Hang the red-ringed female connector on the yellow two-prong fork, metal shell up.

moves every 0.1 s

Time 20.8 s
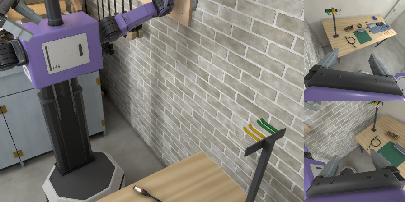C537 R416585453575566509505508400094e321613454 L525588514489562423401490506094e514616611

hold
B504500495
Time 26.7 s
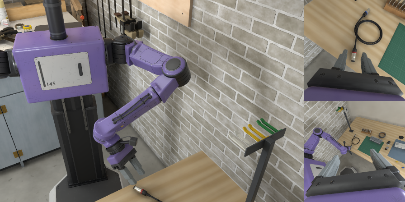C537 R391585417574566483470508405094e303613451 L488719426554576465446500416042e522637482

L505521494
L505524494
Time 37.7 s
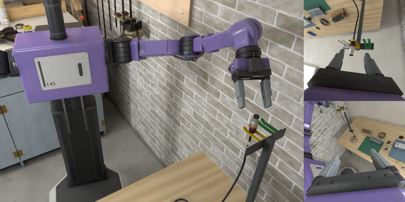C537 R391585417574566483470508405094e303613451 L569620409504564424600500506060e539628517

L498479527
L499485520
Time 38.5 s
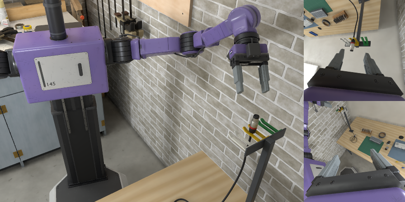C537 R391585417574566483470508405094e303613451 L569614416504565424600500505060e540627522

hold
hold
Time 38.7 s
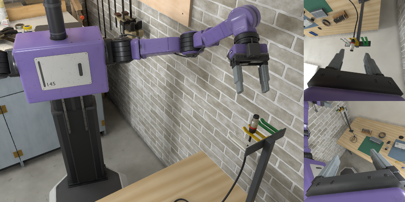C537 R391585417574566483470508405094e303613451 L569614416504565424600500505060e540627522

hold
hold
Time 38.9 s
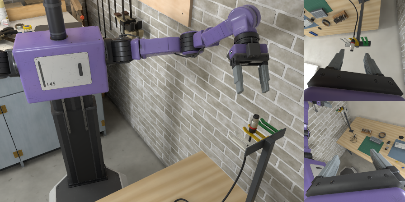C537 R391585417574566483470508405094e303613451 L569614416504565424600500505060e540627522

done
